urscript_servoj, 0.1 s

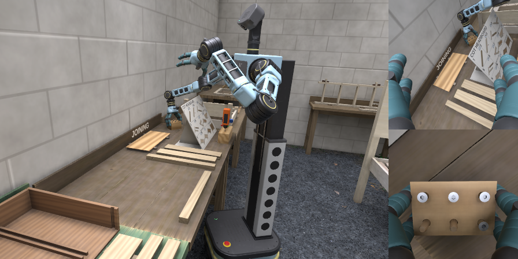R joints 33 51 -28 34 73 -87 -58, 389 -535 817, -15 31 -94, 90 43 0, 83, tips 19 -49 132, 19 50 132, -19 50 132, -19 -49 132. L joints 38 54 -8 127 -66 72 -133, 392 102 1291, 16 -90 -40, -95 -2 -32, 112, tips 19 66 131, 19 -66 131, -19 -66 131, -19 66 131. Torso joints 794. Base. Camera 624 1306 1376, -20 -93 -31, -98 19 4
servoj([0.5692, 0.8901, -0.4914, 0.6014, 1.2820, -1.5141, -1.0125]) # right
rq_move(66) # right
set_thumb([0.019, -0.049, 0.132]) # right
set_index([0.019, 0.050, 0.132]) # right
set_middle([-0.019, 0.050, 0.132]) # right
set_ring([-0.019, -0.049, 0.132]) # right
servoj([0.6658, 0.9503, -0.1483, 2.2248, -1.1477, 1.2579, -2.3127]) # left
rq_move(0) # left
set_thumb([0.019, 0.066, 0.131]) # left
set_index([0.019, -0.066, 0.131]) # left
set_middle([-0.019, -0.066, 0.131]) # left
set_ring([-0.019, 0.066, 0.131]) # left
set_torso([0.794])
set_base([0.000, 0.000, 0.0000])

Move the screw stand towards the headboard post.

servoj([0.5368, 0.9264, -0.4744, 0.6781, 1.3014, -1.5396, -0.9749]) # right
rq_move(100) # right
set_thumb([0.019, -0.001, 0.121]) # right
set_index([0.019, -0.020, 0.105]) # right
set_middle([-0.019, -0.020, 0.105]) # right
set_ring([-0.019, 0.020, 0.106]) # right
servoj([0.6643, 0.9509, -0.1464, 2.2257, -1.1469, 1.2578, -2.3130]) # left
set_base([0.000, 0.000, 0.0006])
